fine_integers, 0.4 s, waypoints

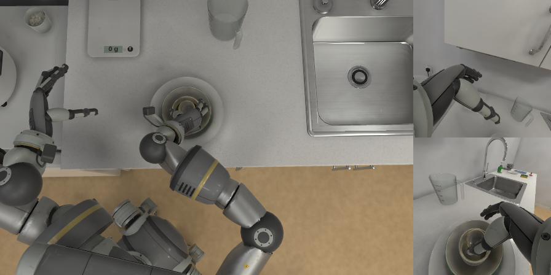R 609 223 1046, 29 48 -83, 86 -51 1, 72, tips 13 -3 105, 20 81 105, 6 82 105, -8 34 56, -18 33 50. L 446 337 1330, 84 -6 -54, -19 -97 -18, 81, tips 13 10 103, 18 -89 104, 3 -89 105, -11 -90 102, -24 -88 86. Camera 482 36 1946, 11 10 -99, 70 -72 1
60853,22347,104649,-23905,-13705,-7389,7205,1275,-306,10466,2031,8134,10526,567,8185,10510,-811,3392,5567,-1795,3285,5010,44578,33736,133008,-26714,3913,-14709,8060,1259,1028,10332,1775,-8898,10428,336,-8947,10526,-1057,-9014,10208,-2363,-8786,8575

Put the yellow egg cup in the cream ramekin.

57530,16555,109590,-24253,-13250,-7528,7203,1283,-253,10467,2028,8157,10522,562,8211,10508,-817,3372,5512,-1750,3321,4924,44562,33697,133021,-26713,3915,-14703,8060,1259,1028,10332,1775,-8898,10428,336,-8947,10526,-1057,-9014,10208,-2363,-8786,8575
